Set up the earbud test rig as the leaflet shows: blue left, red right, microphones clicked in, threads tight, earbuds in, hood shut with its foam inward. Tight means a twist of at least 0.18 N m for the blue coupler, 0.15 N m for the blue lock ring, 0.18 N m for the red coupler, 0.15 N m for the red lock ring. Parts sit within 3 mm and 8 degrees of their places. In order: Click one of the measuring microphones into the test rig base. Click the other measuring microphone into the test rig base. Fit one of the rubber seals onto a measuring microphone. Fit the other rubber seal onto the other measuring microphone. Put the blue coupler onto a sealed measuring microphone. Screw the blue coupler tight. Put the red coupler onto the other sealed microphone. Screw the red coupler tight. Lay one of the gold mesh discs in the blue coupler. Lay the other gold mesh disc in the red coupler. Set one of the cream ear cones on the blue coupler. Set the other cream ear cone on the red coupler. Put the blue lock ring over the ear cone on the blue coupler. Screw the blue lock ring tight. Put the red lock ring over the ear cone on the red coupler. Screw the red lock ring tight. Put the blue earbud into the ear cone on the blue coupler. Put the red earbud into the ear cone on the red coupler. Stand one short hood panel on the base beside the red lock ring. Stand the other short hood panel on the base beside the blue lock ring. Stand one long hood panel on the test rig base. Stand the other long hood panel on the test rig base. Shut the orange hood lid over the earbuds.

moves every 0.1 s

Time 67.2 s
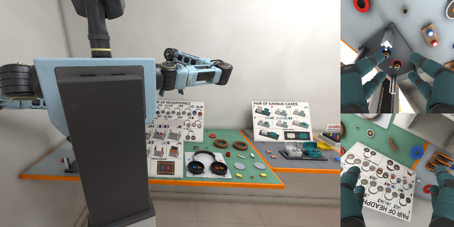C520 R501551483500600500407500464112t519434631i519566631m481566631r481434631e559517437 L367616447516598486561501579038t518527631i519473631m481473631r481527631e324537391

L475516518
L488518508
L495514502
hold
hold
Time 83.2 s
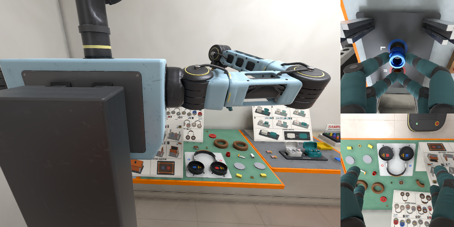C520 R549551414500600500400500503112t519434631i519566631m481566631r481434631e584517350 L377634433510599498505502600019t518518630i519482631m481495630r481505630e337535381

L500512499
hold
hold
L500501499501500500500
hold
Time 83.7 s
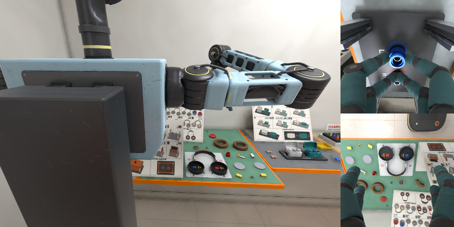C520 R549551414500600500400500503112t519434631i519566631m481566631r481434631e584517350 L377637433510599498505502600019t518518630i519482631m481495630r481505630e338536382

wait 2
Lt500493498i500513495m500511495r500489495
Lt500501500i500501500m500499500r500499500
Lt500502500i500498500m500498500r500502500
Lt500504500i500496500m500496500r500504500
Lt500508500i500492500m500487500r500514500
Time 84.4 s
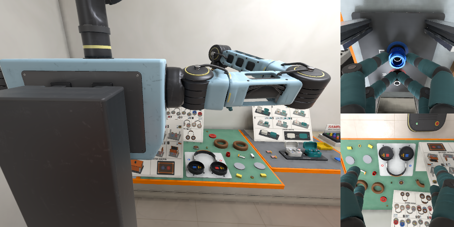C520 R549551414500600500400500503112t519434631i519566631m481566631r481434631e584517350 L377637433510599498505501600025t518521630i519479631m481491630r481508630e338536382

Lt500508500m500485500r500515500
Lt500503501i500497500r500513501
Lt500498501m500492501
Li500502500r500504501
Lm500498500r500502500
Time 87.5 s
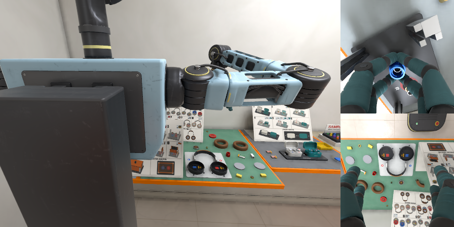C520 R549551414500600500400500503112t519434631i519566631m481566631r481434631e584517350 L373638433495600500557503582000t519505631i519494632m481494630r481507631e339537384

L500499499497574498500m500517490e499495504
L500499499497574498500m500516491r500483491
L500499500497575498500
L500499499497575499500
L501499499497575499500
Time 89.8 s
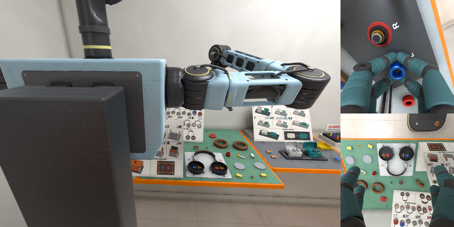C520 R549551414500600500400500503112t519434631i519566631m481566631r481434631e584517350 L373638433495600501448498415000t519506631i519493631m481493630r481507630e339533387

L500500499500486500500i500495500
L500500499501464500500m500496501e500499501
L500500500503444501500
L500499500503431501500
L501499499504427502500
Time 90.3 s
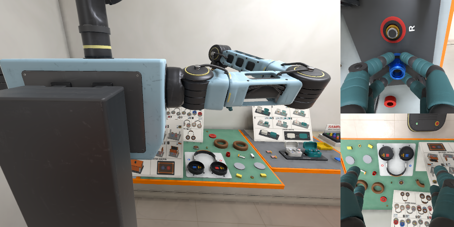C520 R549551414500600500400500503112t519434631i519566631m481566631r481434631e584517350 L373638433495600500493500400007t519512631i519488631m481488631r481512631e340533387

L500499499504425501500
L500500499504425502500
L500500499504424501500
L500500499503424501500e501503500
L500499499504424501500
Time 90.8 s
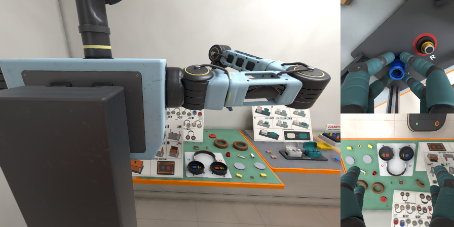C520 R549551414500600500400500503112t519434631i519566631m481566631r481434631e584517350 L373638433495600500582504442007t519512631i519488631m481488631r481512631e339535385

L500499499504425502500
L500499499504425502500
L501500498503425501500
L500500499504424501500
L500500499503424501500e501504499
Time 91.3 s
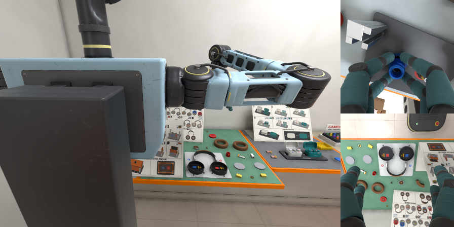C520 R549551414500600500400500503112t519434631i519566631m481566631r481434631e584517349 L373638433495600500592504540007t519512631i519488631m481488631r481512631e339536384

L500500499503424502500
L500499499503424502500
L501499500504424502500
L501499499504425501500e500502499
L501500499504425501500
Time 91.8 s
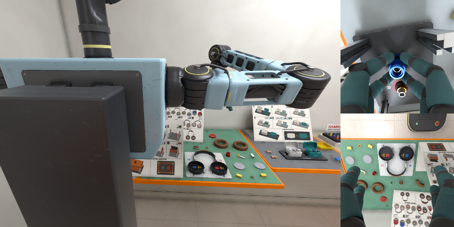C520 R549551414500600500400500503112t519434631i519566631m481566631r481434631e584517349 L373638433495600500512500599007t519512631i519488631m481488631r481512631e339537383

L500500499503425501500
L500500499503424501500
L500500499503424501500
L500499499504424502500
L500499499504424502500
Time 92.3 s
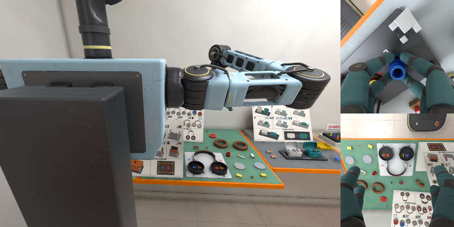C520 R549551414500600500400500503112t519434631i519566631m481566631r481434631e584517350 L373638433495600500421496562007t519512631i519488631m481488631r481512631e338539382

L500499499504425502500e501502499
L500500499504425501500
L500500500504425501500
L501500499503436501500
L501500499502458500500
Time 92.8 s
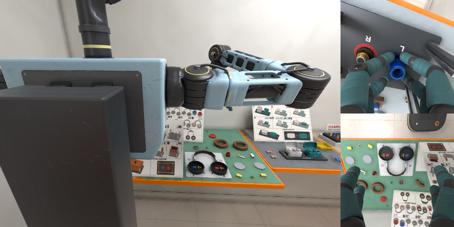C520 R549551414500600500400500503112t519434631i519566631m481566631r481434631e584517350 L373638433495600501406495466007t519512631i519488631m481488631r481512631e339540381

hold
hold
hold
hold
Lt500496500i500505500m500505500r500495500
L500499499500501500500
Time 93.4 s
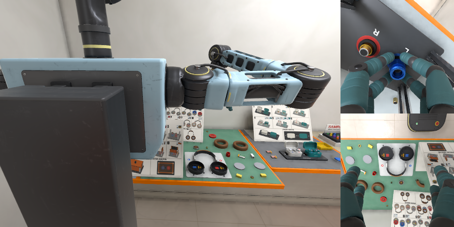C520 R549551414500600500400500503112t519434631i519566631m481566631r481434631e584517349 L373638433495600500414496450006t519511631i519489631m481489631r481511631e339540381

Lt500496500i500505500m500505500r500495500
L500499499500506500500t500496500i500505500m500505500r500495500
L500499499499524500500t500498499i500504498m500504498r500496498
L500500499498546499500t500494497i500510495m500511495r500490495
L500500499497563499500t499491496i500514493m500515493r500486493
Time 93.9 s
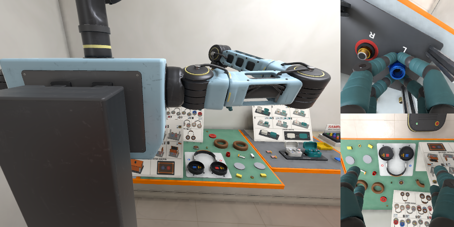C520 R549551414500600500400500503112t519434631i519566631m481566631r481434631e584517349 L373638433495600500405496468000t519506630i519493631m481494631r481506631e338540381

L501500500497571499500t499491496i500516493m500515493r500484493e498494505
L501499499497574499500t500490496i500517492m500515492r500484492
L500499499497575499500t500491495i500517491m500516491r500483491
L500499499496576499500t500490495i500517490r500482490
L500499499496576499500m500516491
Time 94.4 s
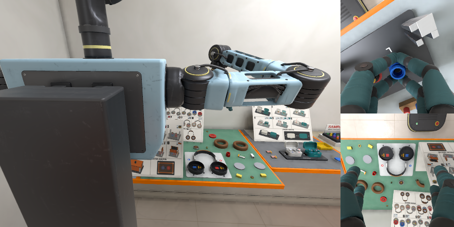C520 R549551414500600500400500503112t519434631i519566631m481566631r481434631e584517350 L373638433495600500422496562000t519504630i519495631m481497630r481505631e338538382

L500499499496575499500
L500499499497575499500
L500500499497575499500
L500499499497575499500e499495505
L500499499497575499500
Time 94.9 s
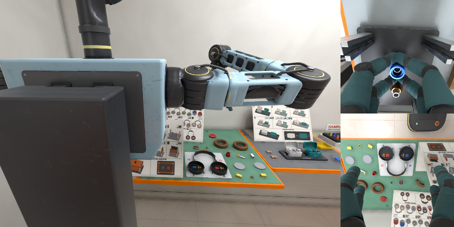C520 R549551414500600500400500503112t519434631i519566631m481566631r481434631e584517350 L373638433495600500512500599000t519503629i519495631m481498630r481505631e339537383

L500499499496576499500
L500499499496576499500
L500499499497576499500
L500499499497575499500
L500499499497575498500
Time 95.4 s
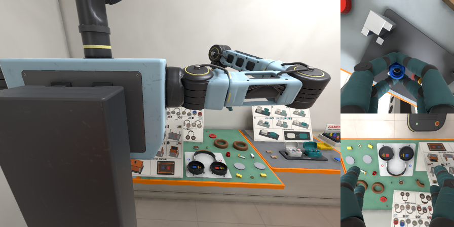C520 R549551414500600500400500503112t519434631i519566631m481566631r481434631e584517350 L373638433495600500591504541000t519502629i519495631m481499629r481505631e339536384

L500499499497575499500e499495505
L500499500496575499500
L501499500497575499500
L501499500496575498500
L501499499496575498500i500520489
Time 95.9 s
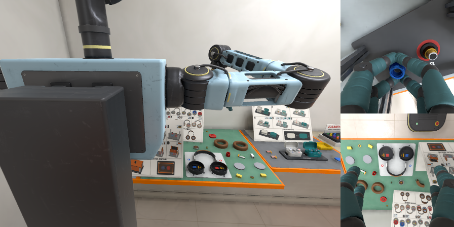C520 R549551414500600500400500503112t519434631i519566631m481566631r481434631e584517350 L373638433495600500582504443000t519502629i519494631m481500628r481506632e339534386

L501499499496575498500
L501499499497576499500
L501500499497576499500r500479488e500496506
L501499499497576499500
L501499499496571499500
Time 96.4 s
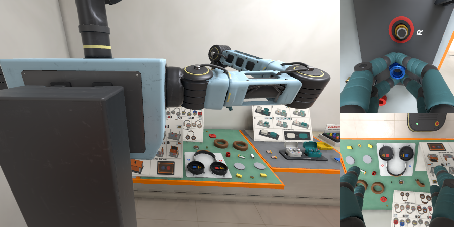C520 R549551414500600500400500503112t519434631i519566631m481566631r481434631e584517349 L373638433495600501494500400000t519502629i519494631m481501628r481507632e339533387

L501499499497552499500
L501499499498530500500
hold
L501499499500504500500t499494497i500517491m500510495r500482490
Lt499496499i500514493m500507497r500484492
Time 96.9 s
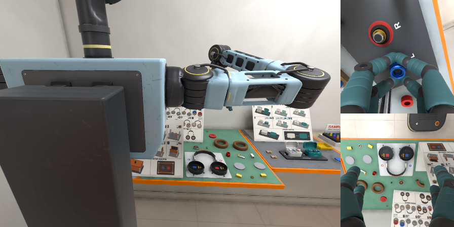C520 R549551414500600500400500503112t519434631i519566631m481566631r481434631e584517349 L373638433495600500450498413000t519502629i519494631m481501628r481507632e340532388

hold
Lt500494497i500516491m500509495r500482490
Lt500495498i500514493m500508496r500485492
Lt500500499i500505496m500500498r500493495
L500500499500499500500t500507501i500496499m500492501r500502498
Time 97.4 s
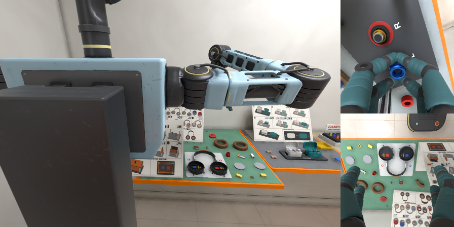C520 R549551414500600500400500503112t519434631i519566631m481566631r481434631e584517349 L373638433495600500450498413000t519503630i519495631m481499629r481506631e340532388

L500500499500498500500t500509501i500493500m500489502r500506500
L500499499501486500500t500509502i500492501m500489503r500508501
L501499499502465501500i500494501m500490502
L500499499502444501500i500497500m500495501r500503500
L500500499503432501500t499500500i500499500m500499500
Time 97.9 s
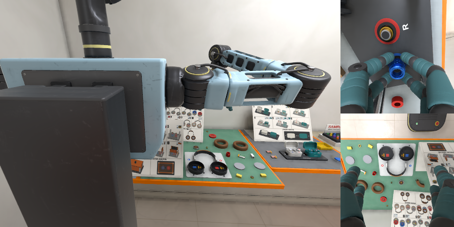C520 R549551414500600500400500503112t519434631i519566631m481566631r481434631e584517349 L373638433495600500477499403009t519513631i519487631m481486631r481513631e339533387

L500500499503427501500i500501500r500499500
L500500499504426502500t500499500i500501500m500502500e500502499
L500499499504425502500
L500499499504425502500
L500499499504425501500
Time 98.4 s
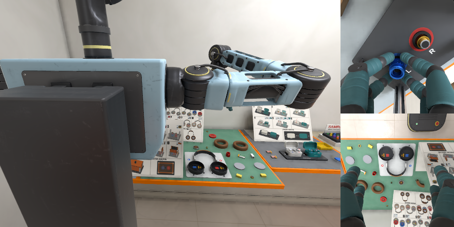C520 R549551414500600500400500503112t519434631i519566631m481566631r481434631e584517350 L373638433495600500570504428007t519512631i519488631m481488631r481512631e339534386

L500500499504425501500
L500500499504424501500
L500500499503424501500
L500500499503424501500e501503500
L500499499503425502500
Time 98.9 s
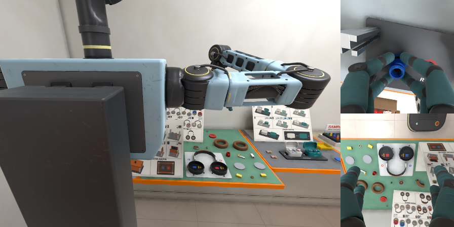C520 R549551414500600500400500503112t519434631i519566631m481566631r481434631e584517350 L373638433495600500597504523007t519512631i519488631m481488631r481512631e339536384

L501499499503425502500
L501499499504425502500
L500500499504425502500
L500500499504425501500
L500500499504425501500e500501499
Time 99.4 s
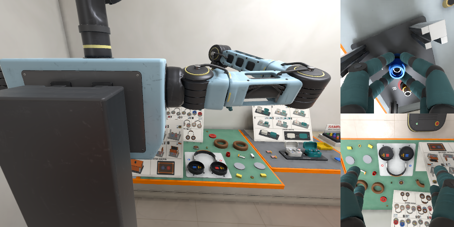C520 R549551414500600500400500503112t519434631i519566631m481566631r481434631e584517349 L373638433495600500531501595007t519512631i519488631m481488631r481512631e339537383

L500499500504425501500
L501500499503425501500
L501499500503425501500
L501500499503425501500
L500499499503425501500
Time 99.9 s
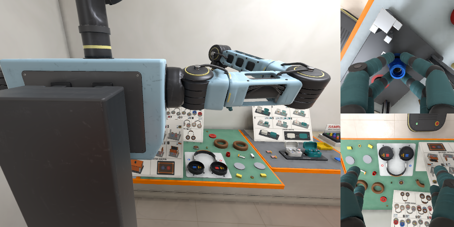C520 R549551414500600500400500503112t519434631i519566631m481566631r481434631e584517350 L373638433495600500435497576007t519512631i519488631m481488631r481512631e339538382

L500500499503425501500
L500500499504425502500
L500500499504425502500
L500499499504425502500e501502499
L500499499503437501500
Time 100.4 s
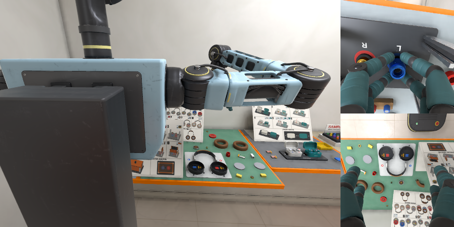C520 R549551414500600500400500503112t519434631i519566631m481566631r481434631e584517350 L373638433495600501401495484007t519512631i519488631m481488631r481512631e338540381

L500500499502458500500
hold
hold
hold
hold
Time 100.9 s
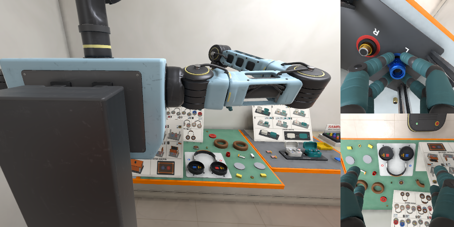C520 R549551414500600500400500503112t519434631i519566631m481566631r481434631e584517349 L373638433495600500414496450007t519512631i519488631m481488631r481512631e339540381

Lt500495500i500505500m500505500r500495500
L501499499500501500500
L500499499500502500500t500495500m500505500r500495500
L500499499500506500500t500495500i500505500m500505500r500495500
L500499499499524500500t500496498i500504498m500505498r500495498
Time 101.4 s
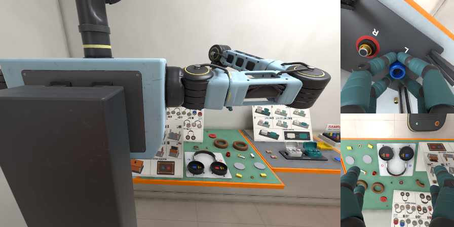C520 R549551414500600500400500503112t519434631i519566631m481566631r481434631e584517349 L373638433495600500412496453000t519507632i519492631m481493632r481507631e339540381

L501500499498546499500t500492496i500510495m500511495r500490495
L501500499497563499500t500489495i500516492m500516492r500484492
L501500499497571499500t500488495i500518491m500518491r500482491
L500499499497574499500t500488494i500519490m500519490r500481490
L500499499497575499500i500520490r500482490e498494505
